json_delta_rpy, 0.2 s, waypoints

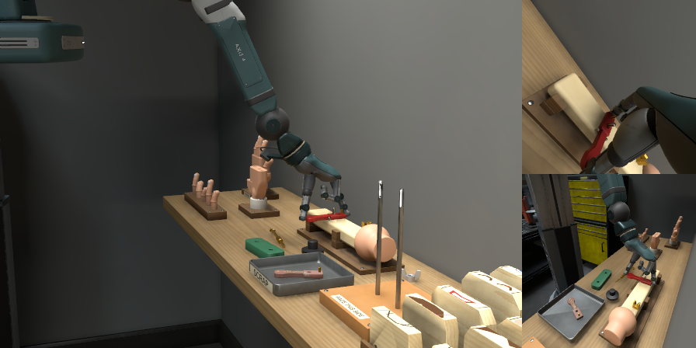R 701 2 73, 8 -23 -97, 95 31 1, 66, tips 16 -10 124, 15 98 126, 7 45 62. Camera 500 -1537 458, 3 98 -19, 100 -4 0

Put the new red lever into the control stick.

{"arm": {"position": {"x": 0.1, "y": 0.0, "z": 3.5}, "grip": 0.71, "thumb": {"thumb_x": -0.1, "thumb_y": -2.7, "thumb_z": -0.9}, "index": {"index_x": 0.0, "index_y": 3.0, "index_z": -1.0}, "middle": {"middle_x": 0.0, "middle_y": 0.0, "middle_z": -0.1}}}
